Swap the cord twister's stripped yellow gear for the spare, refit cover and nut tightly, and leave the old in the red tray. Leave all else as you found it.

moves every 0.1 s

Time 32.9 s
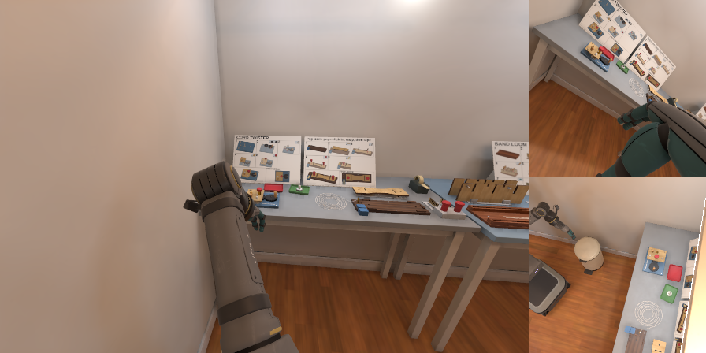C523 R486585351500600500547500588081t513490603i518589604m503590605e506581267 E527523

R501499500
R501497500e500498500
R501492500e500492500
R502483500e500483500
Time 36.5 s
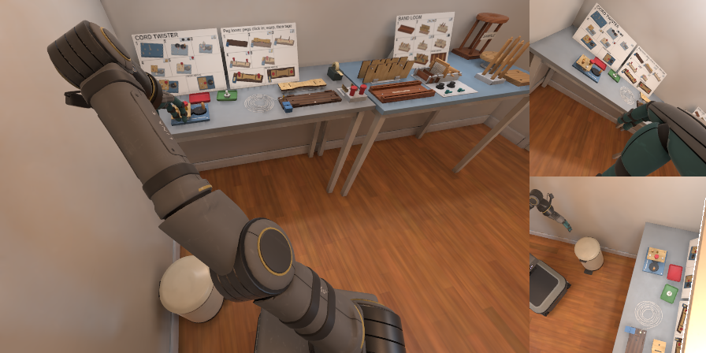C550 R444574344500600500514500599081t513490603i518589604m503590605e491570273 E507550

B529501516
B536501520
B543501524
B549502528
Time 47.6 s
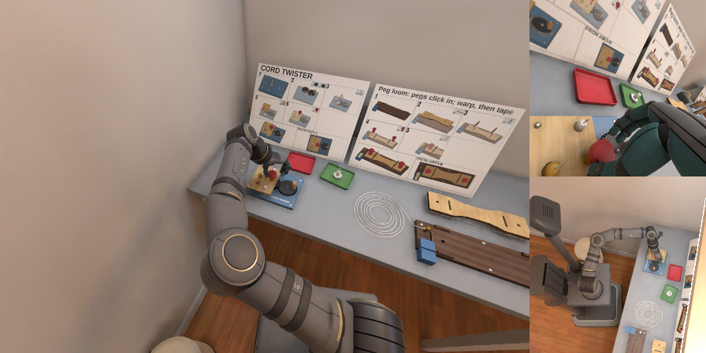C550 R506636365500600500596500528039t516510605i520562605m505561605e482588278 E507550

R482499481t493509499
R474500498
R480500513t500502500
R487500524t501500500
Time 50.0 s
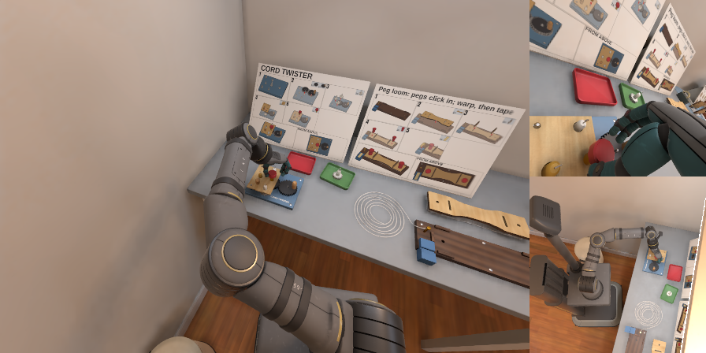C550 R506636365500600500596500528039t516510605i520562605m505562605e482588278 E507550

R482499481t493509499
R474499498
R480499513t500501500
R487500525
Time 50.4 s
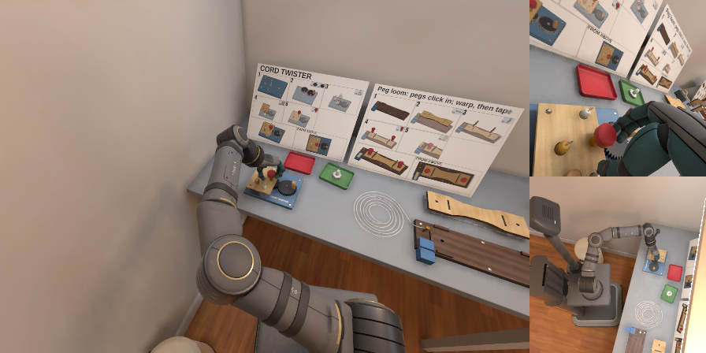C550 R500636365500600500596500528035t511517604i519569606m505562605e480589275 E507550

R490501529i501494500
R505501526i501491499
R521501519m501493499
R526500503i500499500m501492499
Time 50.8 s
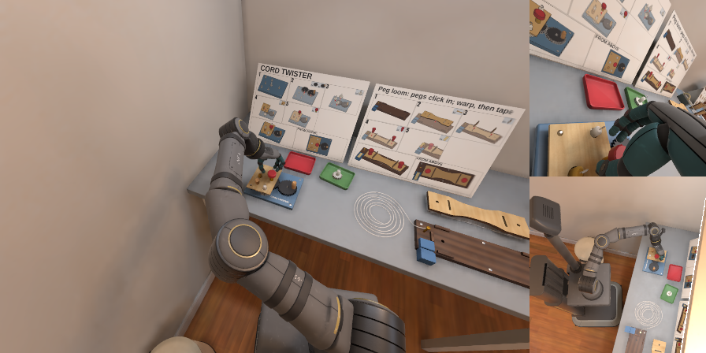C550 R502636372500600499596500528032t512517604i520560605m505563605e484591283 E507550

R520499487m500498499
R513499476
R511499472i500501500m500501500
R498499474t493505500
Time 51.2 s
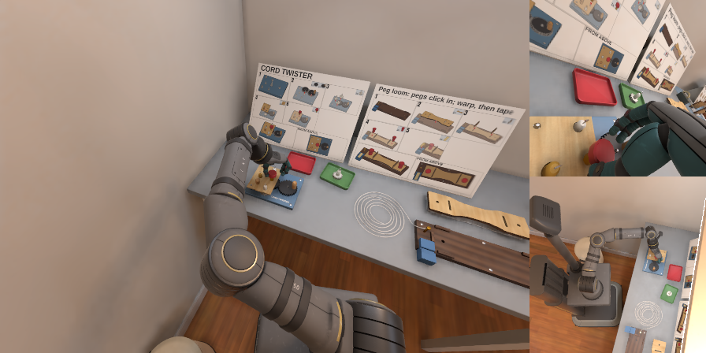C550 R506636366500600500596500528040t517509605i520562605m505561605e482588278 E507550

R482499481t493509499
R474500497t497506499
R480500513t500502500
R487500525t502499500
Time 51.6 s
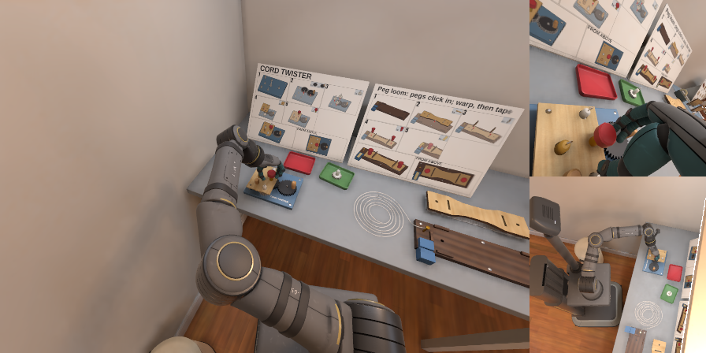C550 R500636365500600500596500528035t511518604i520569606m506562605e480589275 E507550

R490500529i500493499
R505500526t501499500i500491499
R521501519i500494500m500493499
R526501503i500499500m500493499
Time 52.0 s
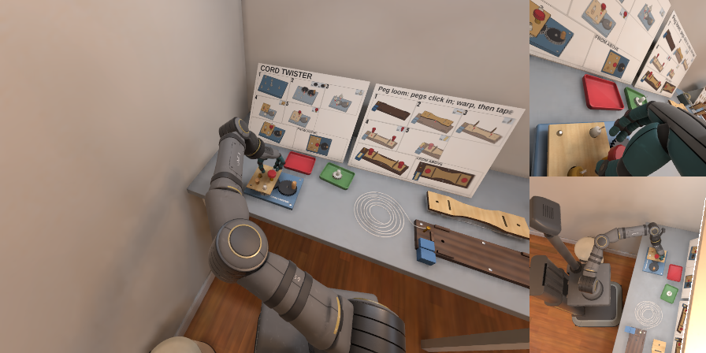C550 R502636372500600499596500528032t513516604i520560605m506563605e484591283 E507550

R520499487i500501500m500498499
R513499476i500502500m499500500
R514499473m500501500
R514499479t493505500
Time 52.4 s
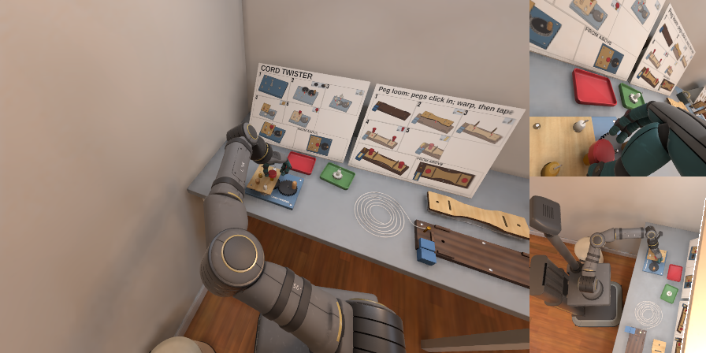C550 R507636365500600500596500528040t516509605i520562605m505562605e482588278 E507550

Rt492510499
Rt496510499
Rt499504499
R501500500t502500500
R501500500t502498500
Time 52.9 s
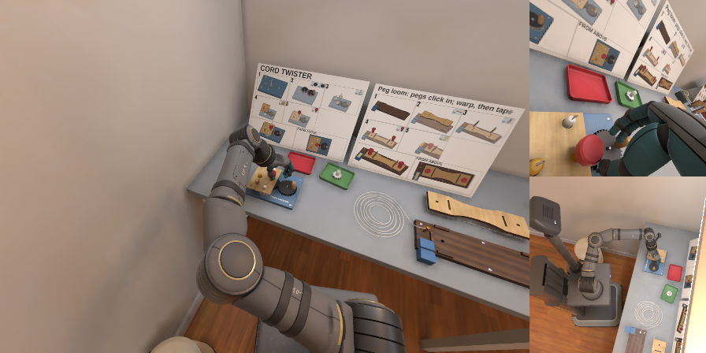C550 R508636364500600500596500528031t511519604i520562605m505562605e481587275 E507550

R492500497
R477499493
R470499496
R475499507
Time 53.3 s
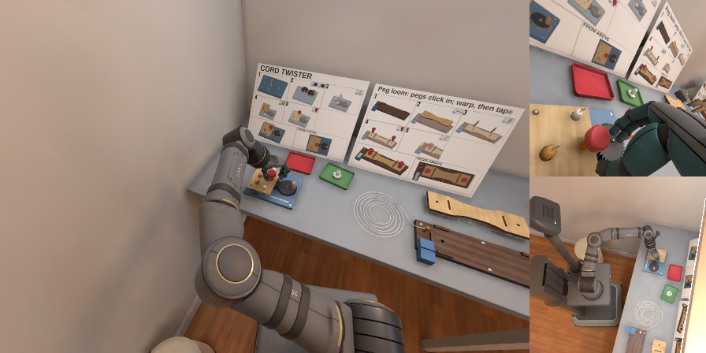C550 R502635362500600500596500528033t512517604i520562605m505562605e480588274 E507550

R485500519
R488500528i500496500
R497501528i501492499
R513501524i500491499
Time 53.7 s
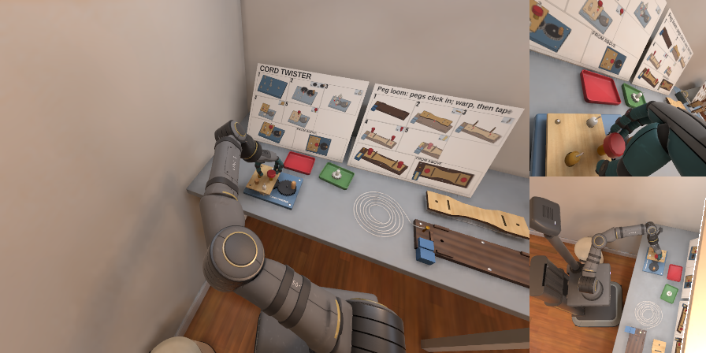C550 R498635369501600500596499528037t512517604i520564605m505569606e482591281 E507550

R524501511i500496500m501491499
R524500494i500500501
R516499480m500499500
R513499473
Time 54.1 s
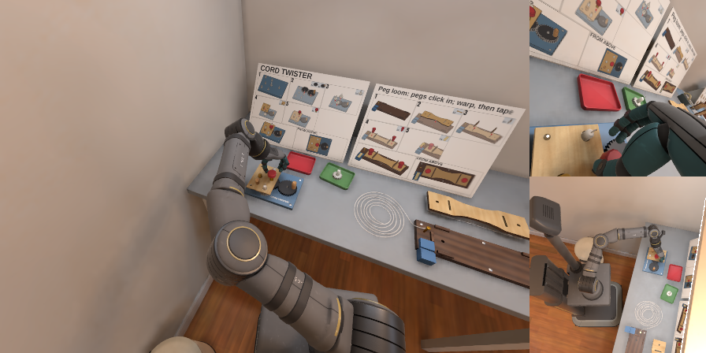C550 R504636371500600500596500528033t516515604i520561606m506561605e483589281 E507550

R506499473
R489499477t493507500
R477499490t495508500
R476500506t499503500
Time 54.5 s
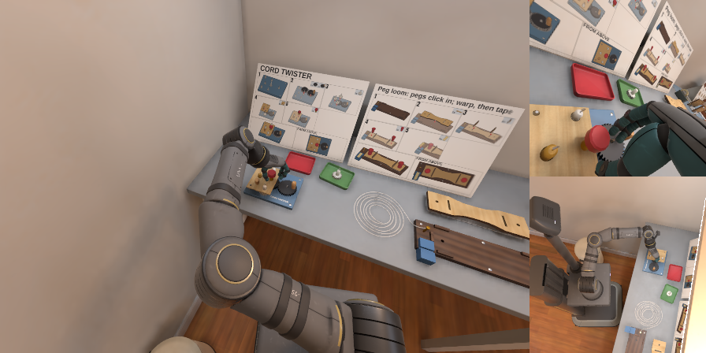C550 R502635362500600500596500528032t511517604i520562606m506562605e480588274 E507550

R485500519t501500500
R487500528i500496499
R497501528i500492499
R513501524i500492498
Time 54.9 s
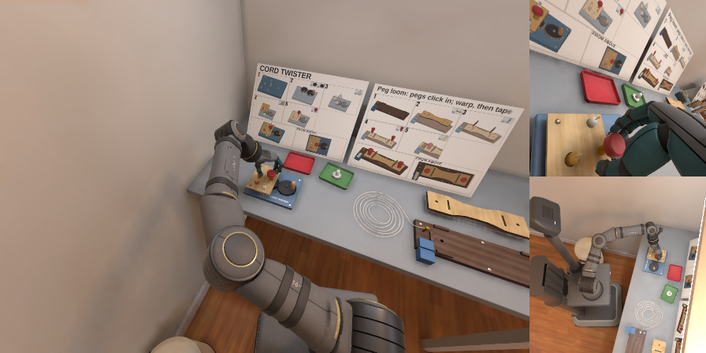C550 R498635369501600500596500528037t512517604i520564606m505569606e482591281 E507550

R525501511i500496499m500491499
R524499494i501500500m500495499
R516499480i500502501m500499500
R513499473m500501500
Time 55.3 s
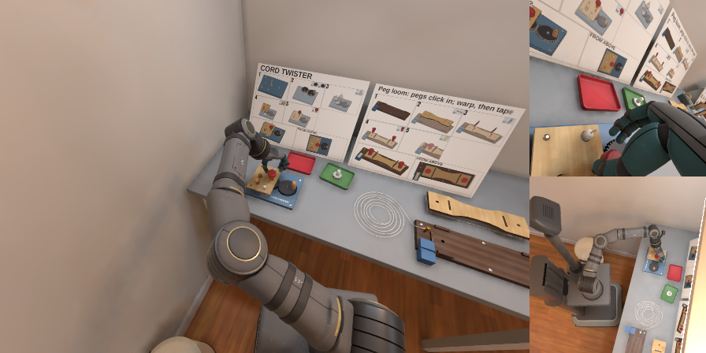C550 R505635370500600500596500528034t517514605i520561605m505561605e483589281 E507550

R506499473
R489499477t493507499
R476500490t495509499
R476500506t499503500
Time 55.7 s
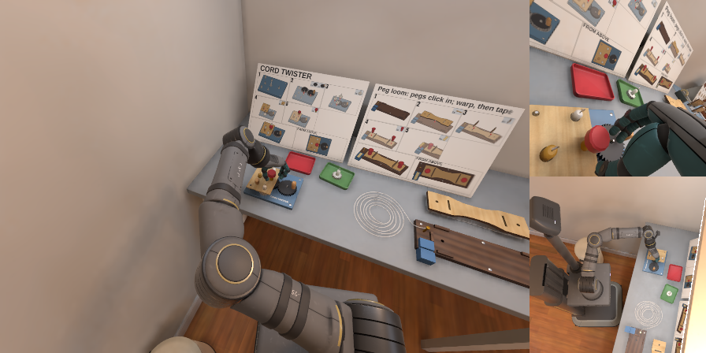C550 R502635362500600500596500528033t512517604i520562606m505562605e480588274 E507550

R485500519t501500500
R488500527
R498501527i501494499
R515501523i500494499
